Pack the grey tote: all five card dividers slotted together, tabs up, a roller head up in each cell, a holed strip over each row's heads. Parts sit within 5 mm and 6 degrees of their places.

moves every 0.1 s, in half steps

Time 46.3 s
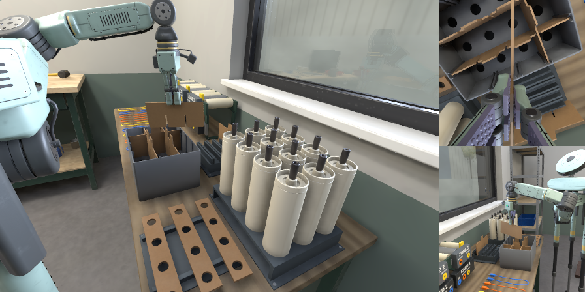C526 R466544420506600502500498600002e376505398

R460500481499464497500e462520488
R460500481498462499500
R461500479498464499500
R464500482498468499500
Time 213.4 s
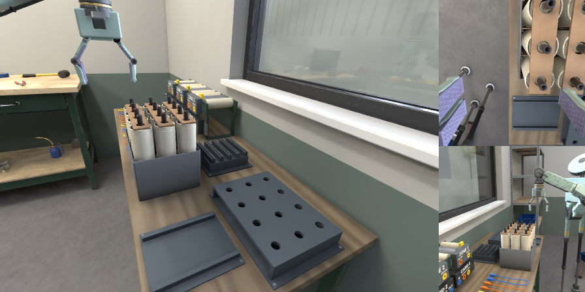C526 R433524385500600500590500544101e362504346

hold
hold
hold
hold
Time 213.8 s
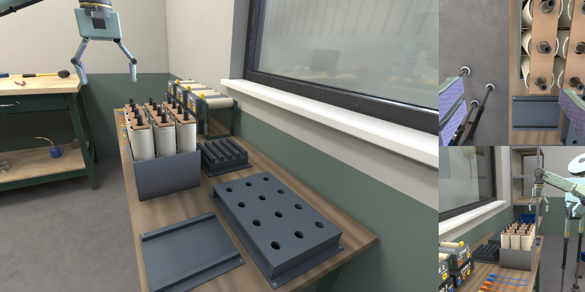C526 R433524385500600500590500544101e362504346

done
